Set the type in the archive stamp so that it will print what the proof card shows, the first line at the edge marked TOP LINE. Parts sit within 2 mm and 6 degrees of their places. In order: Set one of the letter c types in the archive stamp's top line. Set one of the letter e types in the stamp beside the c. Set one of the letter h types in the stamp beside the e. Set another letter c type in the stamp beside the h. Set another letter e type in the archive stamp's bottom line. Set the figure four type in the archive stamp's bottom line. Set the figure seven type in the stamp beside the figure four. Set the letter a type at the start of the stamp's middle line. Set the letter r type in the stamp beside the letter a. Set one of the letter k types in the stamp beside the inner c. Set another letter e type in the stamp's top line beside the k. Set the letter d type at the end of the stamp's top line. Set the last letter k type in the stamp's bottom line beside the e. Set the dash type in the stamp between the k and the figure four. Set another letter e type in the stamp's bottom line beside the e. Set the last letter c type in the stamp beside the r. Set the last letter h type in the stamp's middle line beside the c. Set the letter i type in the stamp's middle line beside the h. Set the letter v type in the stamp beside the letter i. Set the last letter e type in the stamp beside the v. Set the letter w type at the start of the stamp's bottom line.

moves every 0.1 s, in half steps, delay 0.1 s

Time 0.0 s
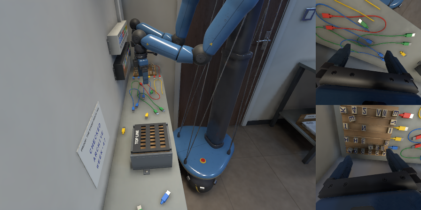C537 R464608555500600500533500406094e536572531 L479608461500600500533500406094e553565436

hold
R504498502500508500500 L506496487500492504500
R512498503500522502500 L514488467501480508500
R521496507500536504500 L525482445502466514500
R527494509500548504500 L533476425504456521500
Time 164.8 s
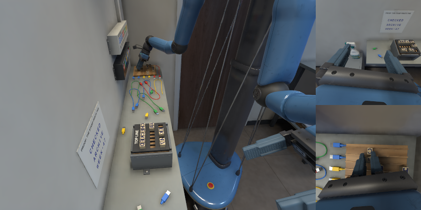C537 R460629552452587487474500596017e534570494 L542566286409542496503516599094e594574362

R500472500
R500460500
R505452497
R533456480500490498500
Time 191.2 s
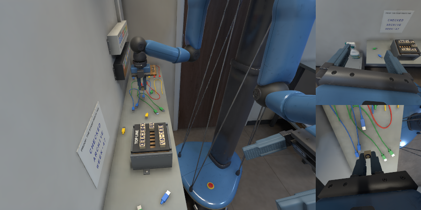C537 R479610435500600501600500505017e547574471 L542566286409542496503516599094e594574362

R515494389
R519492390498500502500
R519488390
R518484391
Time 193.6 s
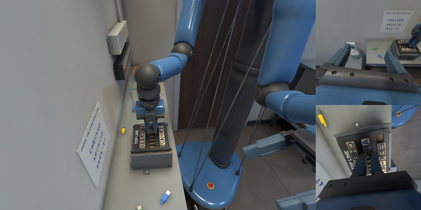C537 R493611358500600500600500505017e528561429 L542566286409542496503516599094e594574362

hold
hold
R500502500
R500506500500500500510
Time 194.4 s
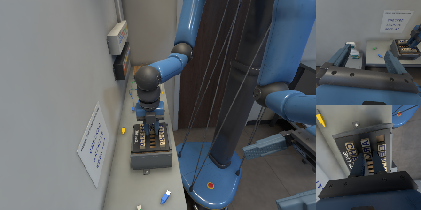C537 R493613358500600500600500505025e528561430 L542566286409542496503516599094e594574362

hold
R500496500
R500478502
R500462508500502500505
R496466540500510500500
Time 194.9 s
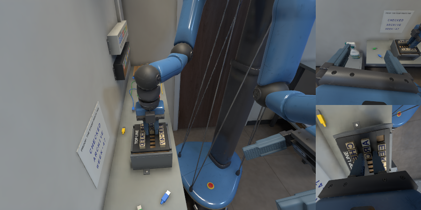C537 R493611359500600500600500505025e528561430 L542566286409542496503516599094e594574362

R490482578500520500500
R487494601500534500500
R487500610500544500500
R487506610500546500500
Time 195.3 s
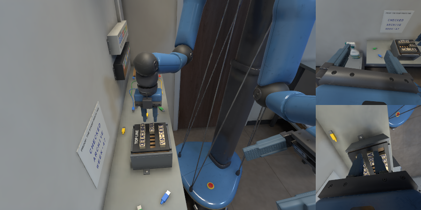C537 R491606373500600500599500489030e530566440 L542566286409542496503516599094e594574362

R487510610500548500500
R487512610502550498500
R486512609502548498500
R484512609502548500500
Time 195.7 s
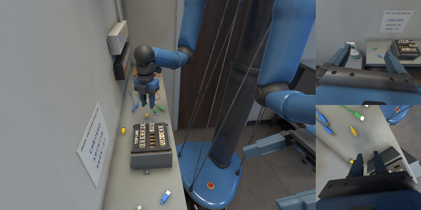C537 R488607398500600500589499454030e537572457 L542566286409542496503516599094e594574362

R484510609502548500500
R480508608502548500500
R475506609502548500500
R472506606502548500500
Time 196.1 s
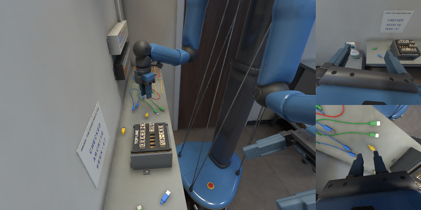C537 R484609422500600500566499425030e545574468 L542566286409542496503516599094e594574362

R472506606502548500500
R478506608502548500500
R485508609502548502500
R489508612502548502500
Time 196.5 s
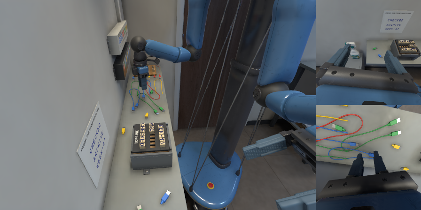C537 R479611446501600500535499406030e550574472 L542566286409542496503516599094e594574362

R493508613502548500500
R493508611502548500500
R491510611502548500500
R491510611502548500500
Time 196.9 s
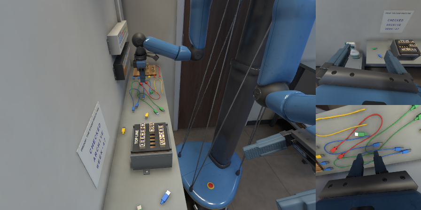C537 R477612470500600499498499400030e554574472 L542566286409542496503516599094e594574362

R493510613502548500500
R493508613502548500500
R493508613502548500500
R491508613502548500500
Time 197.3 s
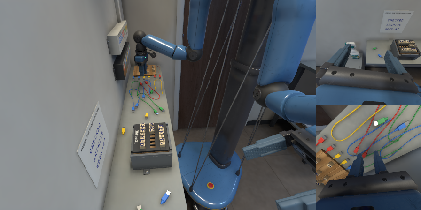C537 R476614494500600499462499407030e550574472 L542566286409542496503516599094e594574362

R491510613500548498500
R491510613500548498500
R493508615502548500500
R493508613502548500500
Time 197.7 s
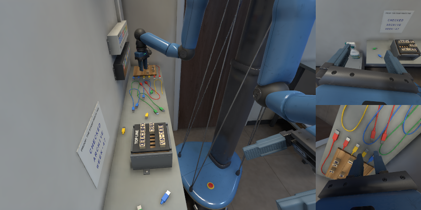C537 R474616519500600499431499428030e540574478 L542566286409542496503516599094e594574362

R493508613502548500500
R493506613502548498500
R491506614502548498500
R489508614502548500500
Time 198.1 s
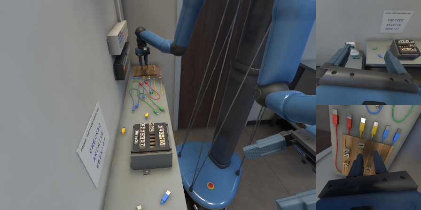C537 R473618544500600499409500458030e531571490 L542566286409542496503516599094e594574362

R487508610502544500500
R479508602502534500500
R469510590502522500500
R474524556502510500500
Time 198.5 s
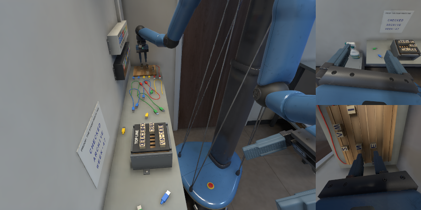C537 R470620567500600499401500489030e521563506 L542566286409542496503516599094e594574362

R485534523
R493524507
R496506501
hold
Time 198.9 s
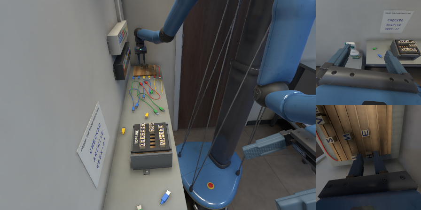C537 R467626575500600500400500494030e516557513 L542566286409542496503516599094e594574362

R500498500500500500500
R500502500
R500512500
R498522500
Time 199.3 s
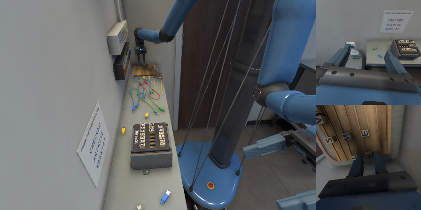C537 R467626575500600500400500493030e516557513 L542566286409542496503516599094e594574362

R498522500
R500518500500500500483
R502512500
R502506500
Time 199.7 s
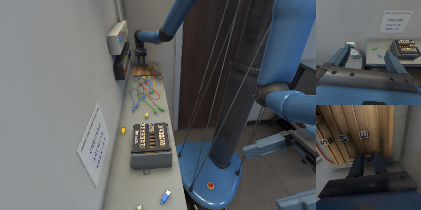C537 R466631575500600500400500493030e516557514 L542566286409542496503516599094e594574362

hold
hold
hold
hold
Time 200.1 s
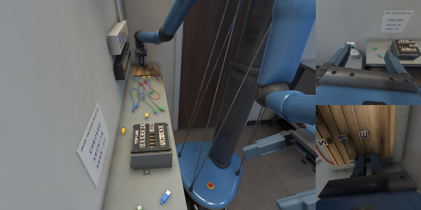C537 R467632575500600500400500493017e516556514 L542566286409542496503516599094e594574362

hold
R500476500
R503454496
R514444480
R527444459
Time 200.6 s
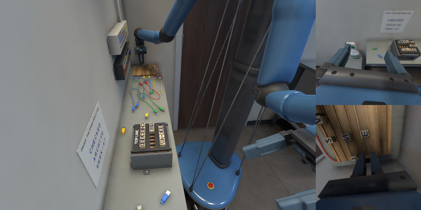C537 R467625574500600500400500493017e516558513 L542566286409542496503516599094e594574362

R527462428
R520482404
R514492393
R508494391
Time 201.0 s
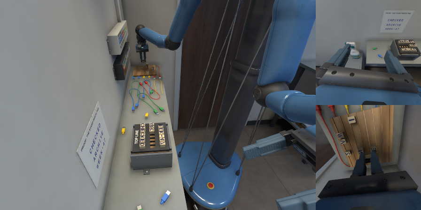C537 R472618558500600501400500494017e524566500 L542566286409542496503516599094e594574362

R506494391
R506494391498502500500
R506492393
R506492393
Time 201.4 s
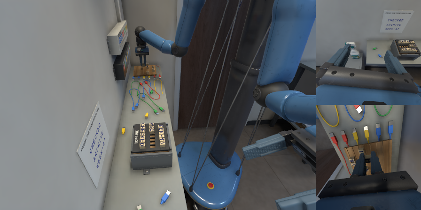C537 R474616534500600501400500494017e534572486 L542566286409542496503516599094e594574362

R506492391
R504492391
R504494393
R506494393
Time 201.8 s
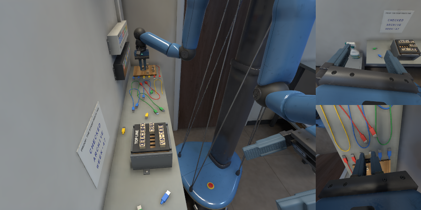C537 R475614510500600501400500494017e543574476 L542566286409542496503516599094e594574362

R506492393
R506492391
R506492391
R504492391
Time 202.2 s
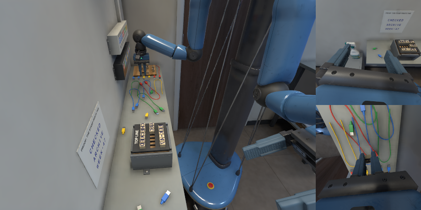C537 R476612486500600501400500494017e551574472 L542566286409542496503516599094e594574362

R504494391
R504494393
R504494393
R504496391
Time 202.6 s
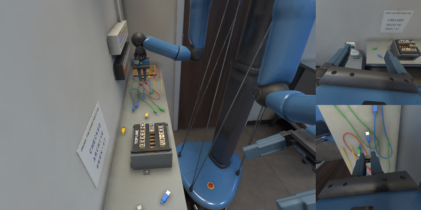C537 R477611462500600501400500494017e554574472 L542566286409542496503516599094e594574362

R508496391
R513498390
R516500391
R520498392
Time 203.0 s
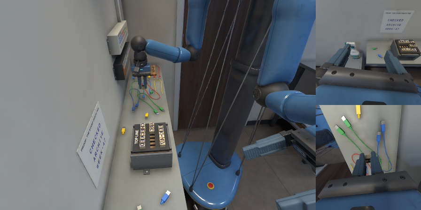C537 R480610439500600501400500494017e549574472 L542566286409542496503516599094e594574362

R522496392498500502500
R522496392
R520494392
R518490391
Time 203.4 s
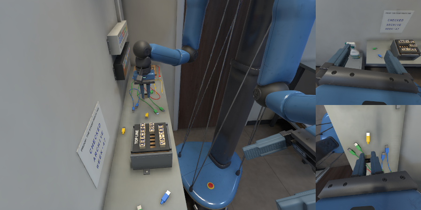C537 R485609415499600500400499494017e543574467 L542566286409542496503516599094e594574362

R516486391
R514482393
R512482392
R512486392
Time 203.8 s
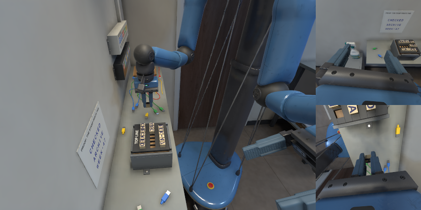C537 R488606392499600500400499494017e536572455 L542566286409542496503516599094e594574362

R512492392
R512496394
R512500400
R510502410
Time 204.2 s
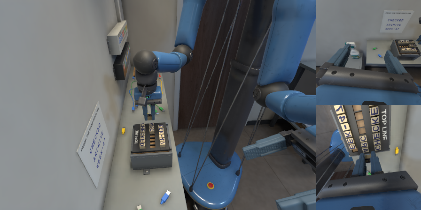C537 R491605368499600500400499494017e530565438 L542566286409542496503516599094e594574362

R508504430
R506506452
R503506476
hold
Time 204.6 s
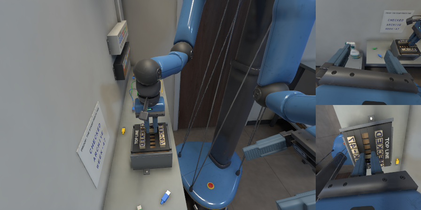C537 R493606354499600500400499494017e527559426 L542566286409542496503516599094e594574362

hold
R500500502500502498500
hold
R500498500500500500500
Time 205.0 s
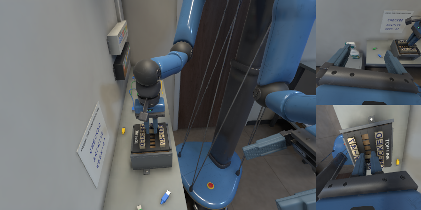C537 R493606354500600500400500495017e527558426 L542566286409542496503516599094e594574362

hold
R500502500
R500512500
R500522500
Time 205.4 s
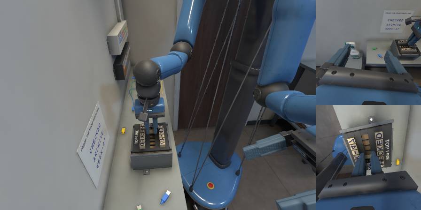C537 R493607354500600500400500495017e527558426 L542566286409542496503516599094e594574362

R500522500
R500516500
R500512500
R500510500
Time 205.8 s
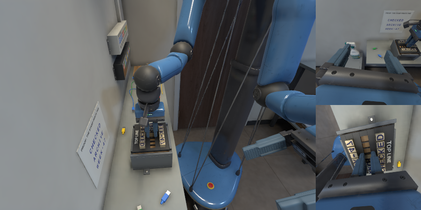C537 R493611354500600500400500495017e527559426 L542566286409542496503516599094e594574362

R500506502
hold
hold
R498500500
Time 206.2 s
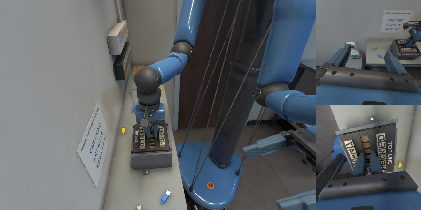C537 R493612354500600500400500495017e527559426 L542566286409542496503516599094e594574362

hold
R498502500
R498504500
R498504500500500500510
R498504500500500500508
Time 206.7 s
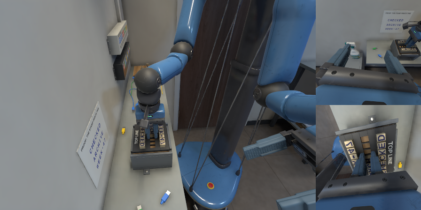C537 R493612354500600500400500495017e527559426 L542566286409542496503516599094e594574362

hold
hold
R500500502
hold
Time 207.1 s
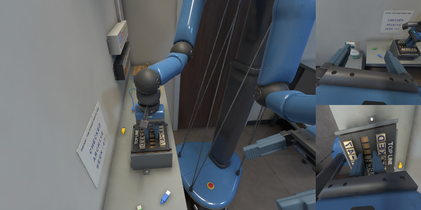C537 R493613354500600500400500495025e527559426 L542566286409542496503516599094e594574362

R502488500
R502470500
R500462520500500500505
R497470554
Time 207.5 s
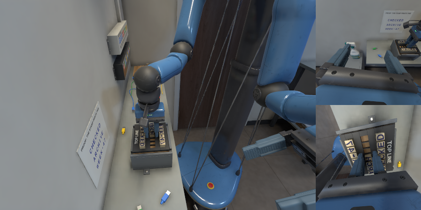C537 R493610354500600500400500495025e527559426 L542566286409542496503516599094e594574362

R493484582
R492496598
R492502607
R494506607
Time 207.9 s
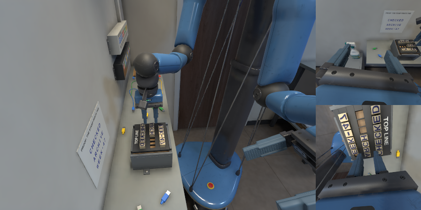C537 R491606370500600499400500495030e530566438 L542566286409542496503516599094e594574362

R495508605
R493510605
R489512604
R485512603
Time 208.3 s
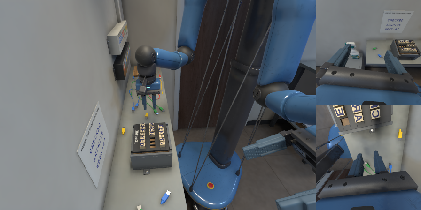C537 R490607394500600499400500495030e536572455 L542566286409542496503516599094e594574362

R481512602
R477510601
R473508601
R469508600
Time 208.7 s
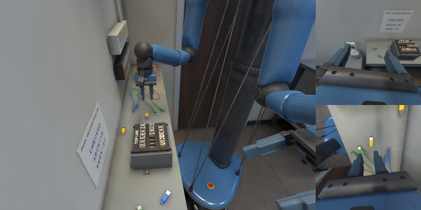C537 R486609417501600499400500495030e544574467 L542566286409542496503516599094e594574362

R471508600
R473508601
R479510602
R487510603
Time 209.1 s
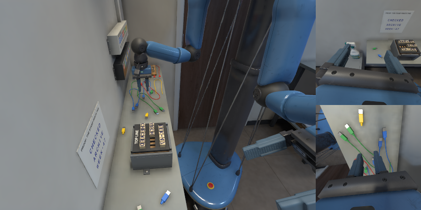C537 R480611439501600499400500495030e549574472 L542566286409542496503516599094e594574362

R490510606
R493510605
R493510605
R493510605
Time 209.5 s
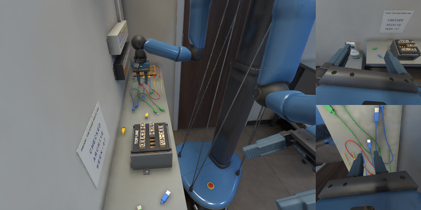C537 R478613462500600499400500495030e554574473 L542566286409542496503516599094e594574362

R493512605502498500500
R493512605
R497510605
R500510606
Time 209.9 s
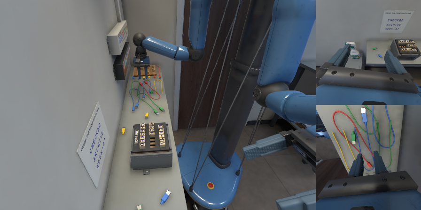C537 R476616485500600499400500494030e553574471 L542566286409542496503516599094e594574362

R507510606
R515510605
R517510604
R513510605
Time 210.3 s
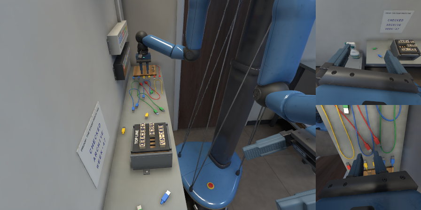C537 R478618508500600499400500494030e548574473 L542566286409542496503516599094e594574362

R508512602
R500516596
R496524579
R496532548
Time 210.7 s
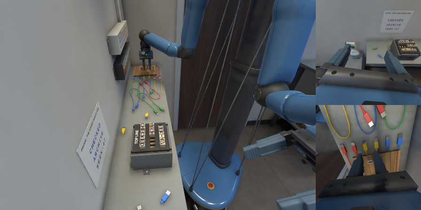C537 R480621530500600499400500494030e541574479 L542566286409542496503516599094e594574362

R497528522
R498512508
hold
hold
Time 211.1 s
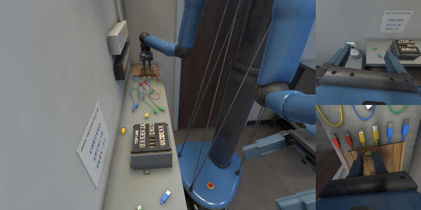C537 R480626537500600500400500494030e538573483 L542566286409542496503516599094e594574362

hold
R500512500
R500524500
R500524498
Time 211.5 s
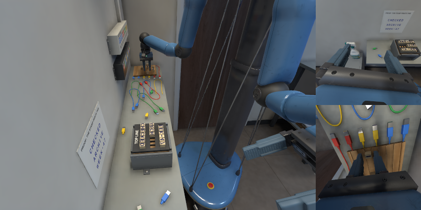C537 R480627537500600500400500494030e538573482 L542566286409542496503516599094e594574362

R500518500500500500483
R502510500
R500504500
hold
